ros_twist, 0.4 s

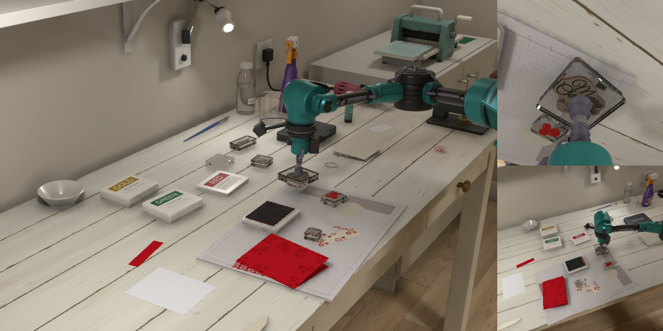R 477 -406 807, 0 0 -100, 0 -100 0, 0. Camera 882 1043 1477, -18 -90 -40, -98 19 2

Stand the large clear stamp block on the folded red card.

twist: {linear: {x: 0.007, y: 0.024, z: 0.043}, angular: {x: 0.00, y: 0.00, z: 0.00}}
gripper: {position: 0.000}
